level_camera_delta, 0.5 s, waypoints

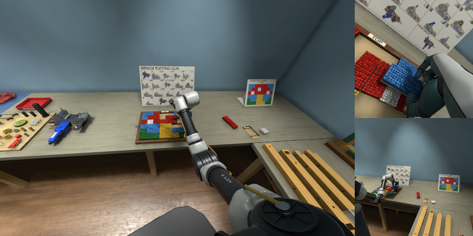R 66 533 601, 0 100 1, -7 -1 100, 21, tips 17 21 107, 17 70 108, 6 45 63, -10 43 56, -22 42 51. Base. Head -26 38. Camera 600, 3 69 73, 100 -5 0

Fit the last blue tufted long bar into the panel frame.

R502502502499501500485t501506498i501492497m500500500r500500500l501499501 B497505502
